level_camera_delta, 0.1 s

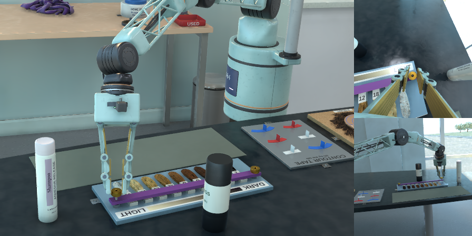R -122 759 1327, 5 88 -47, -100 0 -10, 26. Camera 839, 2 39 92, 100 -5 0

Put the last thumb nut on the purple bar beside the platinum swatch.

R500502500500500500497
